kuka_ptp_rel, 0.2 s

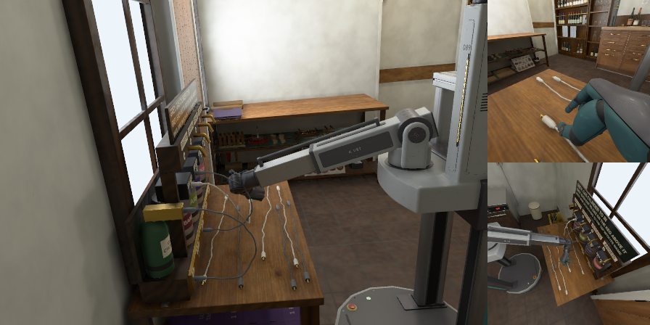R joints 13 71 211 -50 -92 167, 627 -315 59, 20 -59 -78, -93 -36 3, 7, tips 14 29 122, 15 66 123, 6 36 87, -8 31 78, -18 32 70. Torso joints 686. Base. Camera 620 1231 798, 2 -94 -34, -100 1 -8

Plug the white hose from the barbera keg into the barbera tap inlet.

PTP_REL {A1 1.42, A2 -0.84, A3 12.5, A4 -0.47, A5 1.57, A6 -0.21}
GRIP(7.0)
